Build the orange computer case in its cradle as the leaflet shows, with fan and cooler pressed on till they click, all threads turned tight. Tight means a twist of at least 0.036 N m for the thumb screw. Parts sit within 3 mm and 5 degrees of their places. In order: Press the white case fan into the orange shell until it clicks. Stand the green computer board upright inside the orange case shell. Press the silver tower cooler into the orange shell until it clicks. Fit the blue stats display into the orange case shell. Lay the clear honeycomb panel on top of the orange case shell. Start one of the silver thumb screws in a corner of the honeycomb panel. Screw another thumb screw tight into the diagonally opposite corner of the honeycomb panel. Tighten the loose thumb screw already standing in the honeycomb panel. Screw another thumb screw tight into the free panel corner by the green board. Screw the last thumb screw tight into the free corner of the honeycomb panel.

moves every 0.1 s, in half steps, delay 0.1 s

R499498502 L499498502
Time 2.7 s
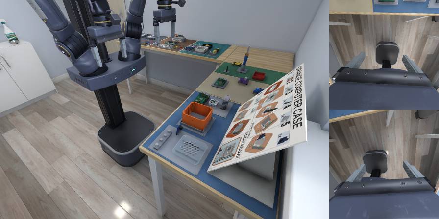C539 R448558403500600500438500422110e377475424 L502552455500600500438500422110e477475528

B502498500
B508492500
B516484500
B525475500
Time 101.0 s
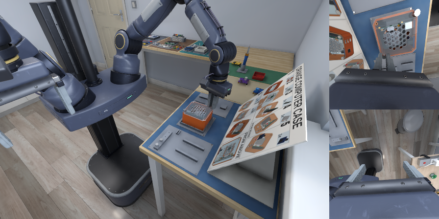C539 R436557309500600500438500421110e375474351 L551605383500600500447500585011e518500437

L500498500500624500500
L500498500500624500500
L498498501500610500500
L498498501500588500505
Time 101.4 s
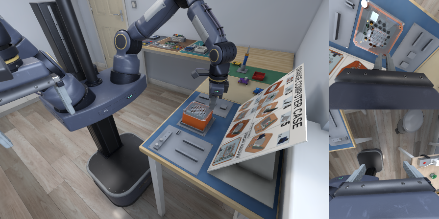C539 R436557309500600500438500421110e375474351 L551605383500600500532500595011e522504442

L498498501498548501500
L499498502498506501500
L499500502500450500500
L498500501500406500500
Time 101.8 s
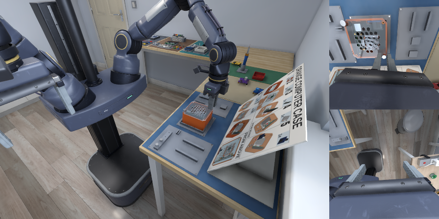C539 R436557309500600500438500421110e375474351 L551605383500600500564500577016e523505444

L498498499500382500500
L499498502500376500500
L501498502500380500500
L499498502500378500500
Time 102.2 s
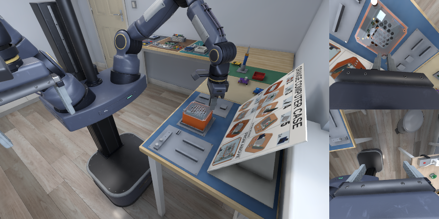C539 R436557309500600500438500421110e375474351 L551605383500600500495500600016e520502440

L498498501500376500500
L498498501500376500500
L498498501500380500500
L498498501500380500500
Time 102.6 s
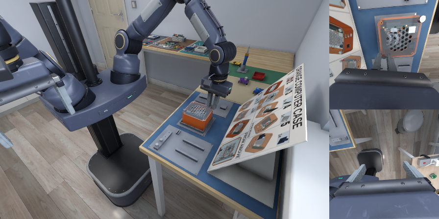C539 R436557309500600500438500421110e375474351 L551605383500600500420500560016e516499435

L499498502500380500500
L499500502500378500500
L498500501500380500500
L498498501500378500500
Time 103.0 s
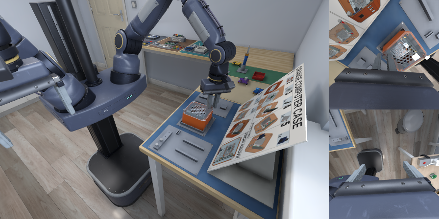C539 R436557309500600500438500421110e375474351 L551605383500600500402500479016e512496429

L500498500500380500500
L499498502500380500500
L499500502500378500500e472498460
L499498502500378500500
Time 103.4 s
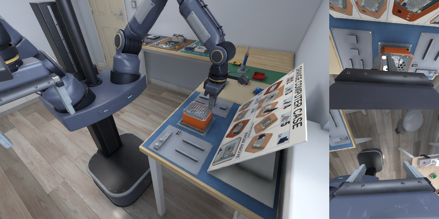C539 R436557309500600500438500421110e375474351 L551605383500600500452500412016e507495423

L498498501500376500500
L498498501500378500500
L499500502500378500500
L501500502500378500500
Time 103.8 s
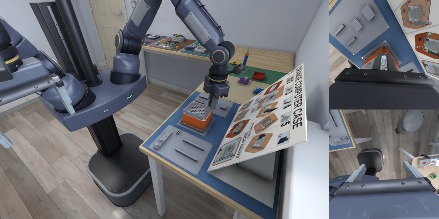C539 R436557309500600500438500421110e375474351 L551605383500600500535500406016e501495415

L501498502500380500500
L498498501500378500500
L499498502499376498500
L499500502499380498500
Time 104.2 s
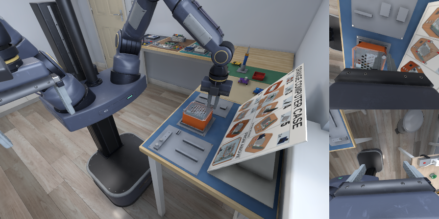C539 R436557309500600500438500421110e375474351 L551605383499600500594501467016e496496407

L499500502500378500500
L498500501500378500500
L498498501500378500500
L499498502500386500492
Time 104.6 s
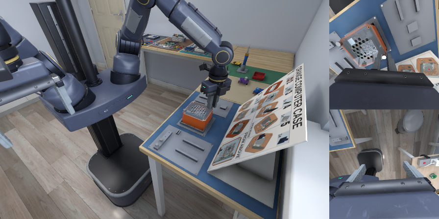C539 R436557309500600500438500421110e375474351 L551605383500600500586500550016e490499400

L499498502500418500500
L501500502500454500500
hold
hold
